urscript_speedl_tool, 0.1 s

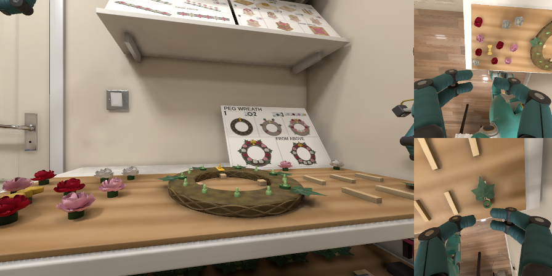R 448 52 296, -2 100 0, 100 2 -5, 22, tips 0 -20 130, 12 19 131, -12 19 131. L -343 -198 243, 0 100 0, 99 0 16, 32, tips 0 25 130, 12 -24 131, -12 -24 131. Base. Head -9 0. Camera 980, 0 0 100, 100 0 0

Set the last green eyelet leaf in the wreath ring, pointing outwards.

speedl(in_tool([0.001, 0.024, -0.001, 0.00, -0.01, 0.09]), a=5) # right
rq_move(211) # right
set_thumb([0.000, 0.000, 0.000]) # right
set_index([0.000, 0.000, 0.000]) # right
set_middle([0.000, 0.000, 0.000]) # right
speedl(in_tool([0.000, 0.000, 0.000, 0.00, 0.00, 0.00]), a=5) # left
rq_move(189) # left
set_thumb([0.000, 0.000, 0.000]) # left
set_index([0.000, 0.000, 0.000]) # left
set_middle([0.000, 0.000, 0.000]) # left
set_base([0.000, 0.000, 0.00])
set_head([0.00, 0.00])
